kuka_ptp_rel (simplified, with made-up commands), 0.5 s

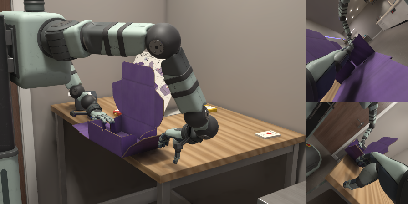R joints 106 59 2 86 -32 -59 -121, 350 -328 830, -1 38 -93, -3 93 38, 66, tips 12 0 104, 18 79 105, 3 79 105, -10 79 102. L joints 71 48 40 89 -23 -44 -122, 334 128 767, -12 -56 -82, -2 83 -56, 25, tips 46 -87 62, 23 -120 82, 4 -129 86, -15 -121 82. Torso joints 760. Base. Camera -357 -1296 1307, 54 81 -25, 83 -55 1

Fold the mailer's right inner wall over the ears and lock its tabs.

R: PTP_REL {A1 2.46, A2 -4.28, A3 0.36, A4 5.20, A5 1.98, A6 4.07, A7 0.28}
R: GRIP(66.1)
L: PTP_REL {A1 2.64, A2 0.88, A3 -2.77, A4 3.06, A5 -2.42, A6 5.02, A7 -9.24}
L: GRIP(22.9)
